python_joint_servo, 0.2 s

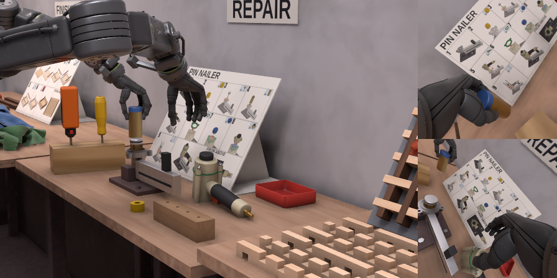R joints 118 63 -117 115 82 -49 32, 522 -226 185, 0 1 -100, 91 41 1, 53, tips 13 7 104, 18 72 105, 4 72 105, -10 72 102, -24 74 92. L joints 113 40 -125 98 76 -41 50, 598 161 135, 0 0 -100, -96 29 1, 31, tips 12 -19 104, 17 -62 105, 3 -62 105, -10 -56 102, -23 -57 92. Torso joints 648. Base. Camera -239 -1509 422, 53 82 -19, 84 -54 0
right.servo_j([2.059, 1.105, -2.049, 1.999, 1.427, -0.863, 0.553])
right.gripper.move(0.053)
right.move_thumb(0.013, 0.007, 0.104)
right.move_index(0.018, 0.072, 0.105)
right.move_middle(0.004, 0.072, 0.105)
right.move_ring(-0.010, 0.072, 0.102)
right.move_little(-0.024, 0.074, 0.092)
left.servo_j([1.970, 0.706, -2.176, 1.706, 1.328, -0.712, 0.870])
left.gripper.move(0.031)
left.move_thumb(0.012, -0.019, 0.104)
left.move_index(0.017, -0.062, 0.105)
left.move_middle(0.003, -0.062, 0.105)
left.move_ring(-0.010, -0.056, 0.102)
left.move_little(-0.023, -0.057, 0.092)
torso.move(0.648)
base.move(0.000, 0.000, 0.000)

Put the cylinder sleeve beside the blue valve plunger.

right.servo_j([2.016, 1.076, -2.066, 2.037, 1.366, -0.821, 0.591])
right.move_thumb(0.013, 0.006, 0.104)
left.servo_j([1.846, 0.690, -2.134, 1.517, 1.361, -0.668, 0.742])
left.gripper.move(0.016)
left.move_thumb(0.015, -0.046, 0.095)
left.move_index(0.017, -0.045, 0.101)
left.move_middle(0.004, -0.052, 0.102)
